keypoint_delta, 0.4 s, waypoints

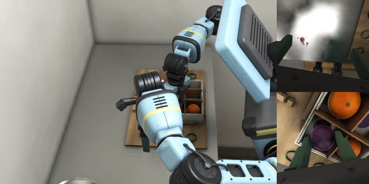R 90 1088 1142, 1 100 0, 78 -1 63, 45. L -16 916 827, 0 100 0, 25 0 97, 110. Base. Camera 2074, -4 66 75, 100 6 0

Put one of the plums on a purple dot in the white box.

R500520500503501503496501497 L500500500
